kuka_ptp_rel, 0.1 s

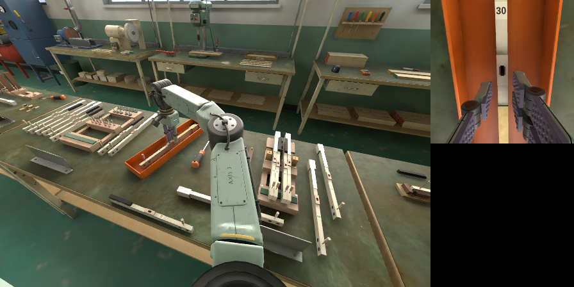R joints -14 99 -94 53 -80 92 -97, 738 433 44, -1 0 -100, 28 96 -1, 25. Torso joints 601. Base. Camera 235 29 539, 71 26 -66, 34 -94 0

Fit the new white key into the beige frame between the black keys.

PTP_REL {A1 2.46, A2 1.22, A3 0.74, A4 3.95, A5 0.82, A6 0.44, A7 3.87}
GRIP(31.8)
